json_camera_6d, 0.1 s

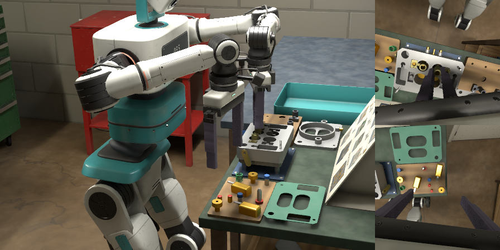R 92 66 1476, 4 92 38, -50 35 -79, 128. L 209 -6 1777, 3 92 39, -7 -39 92, 18. Base. Camera 794, -4 -92 -38
{"right": {"position": [0.092, 0.066, 1.476], "rotation": [0.867, 0.157, -0.474, -0.498, 0.347, -0.795], "gripper": 0.128}, "left": {"position": [0.209, -0.006, 1.777], "rotation": [-0.997, 0.057, -0.048, -0.066, -0.386, 0.920], "gripper": 0.018}, "base": [0.000, 0.000, 0.000]}

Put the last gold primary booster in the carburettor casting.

{"right": {"position": [0.092, 0.065, 1.476], "rotation": [0.867, 0.157, -0.474, -0.498, 0.347, -0.795], "gripper": 0.128}, "left": {"position": [0.209, -0.003, 1.778], "rotation": [-0.997, 0.057, -0.049, -0.067, -0.386, 0.920], "gripper": 0.000}, "base": [0.000, 0.000, 0.000]}
